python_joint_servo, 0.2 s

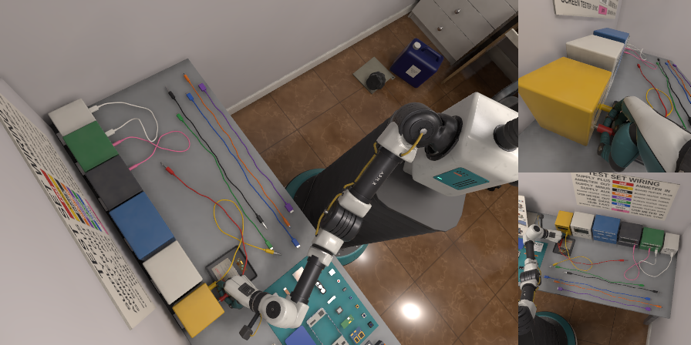R joints 47 5 38 -40 -83 131, 599 -419 32, 36 -21 -91, -50 -86 0, 1, tips 15 35 106, 18 57 108, 7 45 63, -10 43 56, -22 42 51. Torso joints 335. Base. Camera 571 -529 1118, -34 4 -94, -39 90 18
arm.servo_j([0.816, 0.092, 0.665, -0.703, -1.441, 2.278])
arm.gripper.move(0.001)
arm.move_thumb(0.015, 0.035, 0.106)
arm.move_index(0.018, 0.057, 0.108)
arm.move_middle(0.007, 0.045, 0.063)
arm.move_ring(-0.010, 0.043, 0.056)
arm.move_little(-0.022, 0.042, 0.051)
torso.move(0.335)
base.move(0.000, 0.000, 0.000)

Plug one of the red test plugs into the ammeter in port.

arm.servo_j([0.871, 0.099, 0.570, -0.707, -1.399, 2.297])
arm.gripper.move(0.000)
arm.move_thumb(0.020, 0.054, 0.096)
arm.move_index(0.022, 0.038, 0.096)
arm.move_ring(-0.010, 0.043, 0.055)
arm.move_little(-0.021, 0.042, 0.051)
